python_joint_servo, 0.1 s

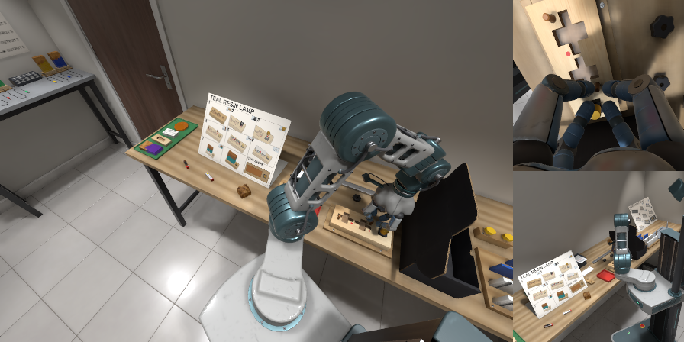R joints 50 66 11 117 0 53 10, 20 -423 84, 0 1 -100, -59 -81 -1, 22, tips 0 -21 157, 21 0 158, 0 21 158, -20 0 157. Torso joints 588. Base. Camera 3 115 698, 53 -41 -74, -61 -79 0
arm.servo_j([0.875, 1.155, 0.184, 2.037, 0.002, 0.933, 0.168])
arm.gripper.move(0.022)
arm.move_thumb(0.000, -0.021, 0.157)
arm.move_index(0.021, 0.000, 0.158)
arm.move_middle(0.000, 0.021, 0.158)
arm.move_ring(-0.020, 0.000, 0.157)
torso.move(0.588)
base.move(0.000, 0.000, 0.000)

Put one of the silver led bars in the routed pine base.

arm.servo_j([0.880, 1.149, 0.155, 2.012, 0.003, 0.990, 0.169])
arm.gripper.move(0.023)
arm.move_index(0.021, 0.000, 0.157)
arm.move_middle(0.000, 0.022, 0.157)
